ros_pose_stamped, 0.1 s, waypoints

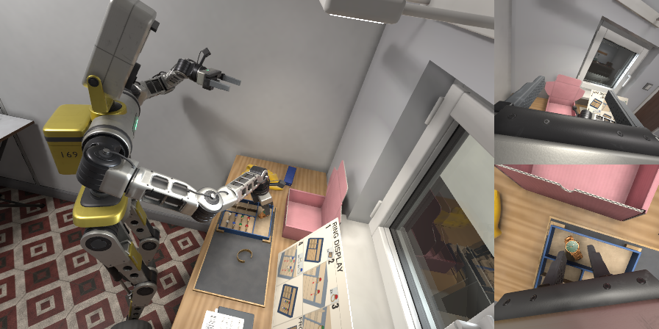R 599 -67 71, 31 3 -95, 13 -99 1, 39. L 448 149 530, 85 -52 -7, -51 -85 14, 110. Base. Camera 253 -822 903, 24 77 -60, 97 -21 12
right_pose: {position: {x: 0.5994, y: -0.0674, z: 0.0711}, orientation: {x: -0.985, y: -0.065, z: -0.157, w: 0.007}}
right_gripper: {position: 0.0391}
left_pose: {position: {x: 0.4484, y: 0.1486, z: 0.5305}, orientation: {x: 0.715, y: -0.151, z: 0.642, w: 0.230}}
left_gripper: {position: 0.1100}
base: {forward: 0.0000, left: 0.0000, turn_left: 0.000}

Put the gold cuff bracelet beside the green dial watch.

right_pose: {position: {x: 0.5886, y: -0.0840, z: 0.0791}, orientation: {x: -0.987, y: -0.019, z: -0.158, w: -0.002}}
left_pose: {position: {x: 0.4483, y: 0.1484, z: 0.5298}, orientation: {x: 0.716, y: -0.151, z: 0.642, w: 0.230}}
base: {forward: 0.0001, left: -0.0001, turn_left: 0.000}
